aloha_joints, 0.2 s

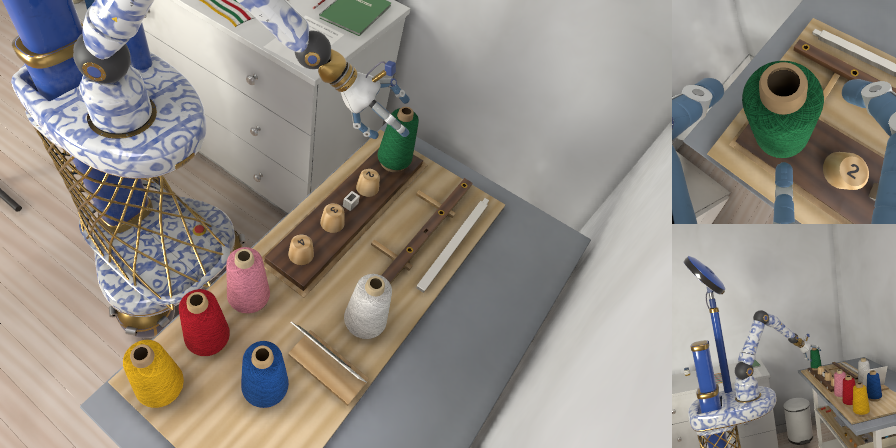R joints -36 28 -2 105 -8 -3 127, 589 366 972, 63 43 -64, 24 -90 -37, 104, tips 0 -61 147, 51 30 147, -51 30 146. Torso joints 488. Base. Camera 1001 -424 1794, -32 48 -82, 76 65 8
[-0.628, 0.489, -0.028, 1.833, -0.134, -0.052, 2.220, 0.73, 0.000, -0.061, 0.147, 0.051, 0.030, 0.147, -0.051, 0.030, 0.146, 0.488, 0.000, 0.000, 0.000]

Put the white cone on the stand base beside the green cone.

[-0.568, 0.397, 0.003, 1.845, -0.130, 0.028, 2.206, 0.65, 0.000, -0.059, 0.147, 0.048, 0.028, 0.147, -0.049, 0.029, 0.146, 0.488, 0.000, 0.000, 0.000]
